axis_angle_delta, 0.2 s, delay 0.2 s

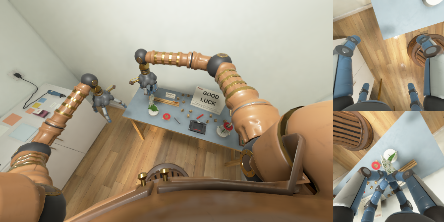R 705 0 286, -6 -4 -100, 90 -43 -4, 14, tips 0 -18 176, 7 -1 170, 0 15 175, -12 0 172. L 661 324 214, 0 0 -100, 0 -100 0, 195, tips 0 110 179, 110 0 179, 0 -110 179, -110 0 179. Camera 107 -11 937, 52 -10 -84, -19 -98 0

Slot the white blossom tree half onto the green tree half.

right position: 0.0 0.0 -1.0; gripper: 0.0; thumb: 0.0 0.7 -0.5; index: -0.4 0.0 -0.3; middle: -0.1 -1.0 -0.6; ring: 0.4 -0.1 -0.3
left position: 0.0 0.0 0.0; rotation: 0.69 -0.73 -0.01 0.1
